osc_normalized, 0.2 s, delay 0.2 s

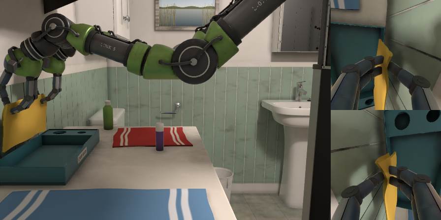R 819 -81 187, 32 0 -95, -95 0 -32, 2, tips 0 -9 145, 12 10 145, -12 10 146. L 819 109 189, 32 0 -95, 95 0 32, 3, tips 0 9 145, 12 -11 147, -12 -12 146. Base. Camera 416 910 318, 1 -99 -17, -100 -1 0

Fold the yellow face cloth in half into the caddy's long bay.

[0.000, 0.000, 0.000, 0.000, 0.000, 0.000, 1.00, 0.000, -0.007, 0.002, 0.000, 0.008, 0.002, 0.000, 0.000, 0.000, 0.000, 0.000, 0.000, 0.000, 0.000, 0.000, 1.00, 0.000, 0.006, -0.001, 0.000, -0.006, 0.007, 0.000, 0.000, 0.000, 0.000, 0.000, 0.000]
